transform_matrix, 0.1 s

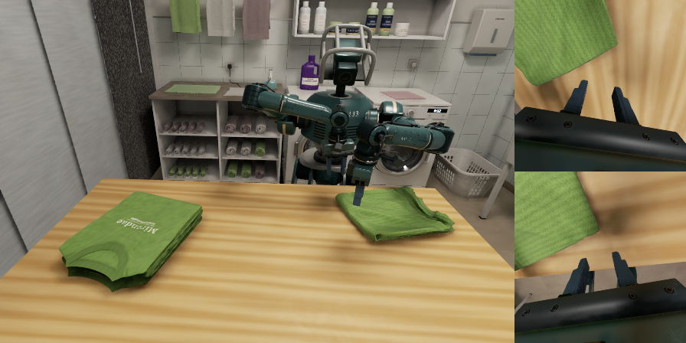R 317 16 112, -2 9 -100, 25 -96 -9, 40. L 532 82 140, -1 1 -100, 98 -21 -1, 42. Base. Camera 1345 -42 621, -86 -20 -46, -24 97 2
right matrix: 0.967 0.252 -0.022 0.317 0.253 -0.964 0.085 0.016 0.000 -0.088 -0.996 0.112; gripper: 0.040
left matrix: 0.207 0.978 -0.013 0.532 0.978 -0.207 0.011 0.082 0.008 -0.015 -1.000 0.140; gripper: 0.042
base: 0.000 0.000 0.000

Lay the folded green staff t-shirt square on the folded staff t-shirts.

right matrix: 0.959 0.281 -0.024 0.326 0.282 -0.956 0.084 0.023 0.000 -0.088 -0.996 0.111
left matrix: 0.306 0.952 -0.020 0.533 0.952 -0.305 0.016 0.093 0.010 -0.024 -1.000 0.139
